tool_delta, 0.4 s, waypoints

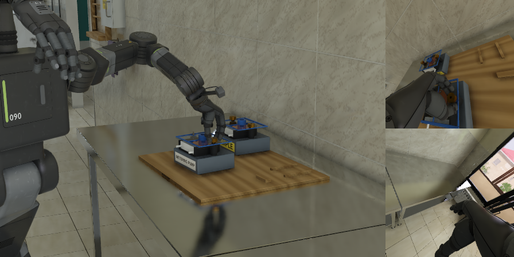R -272 165 1191, 0 100 0, 77 0 -64, 96, tips 15 -12 123, 21 106 124, 4 106 125, -13 107 122, -28 104 102. L 58 491 1908, 0 100 -1, -59 0 -81, 30, tips 14 -25 124, 24 -69 125, 6 -70 125, -10 -40 66, -21 -39 59. Camera 616, 0 23 97, 100 2 0

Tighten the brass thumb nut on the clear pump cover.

R500499500500500500500 L498501500500499498499t501499500i500502500m500501500r500500500l500500500
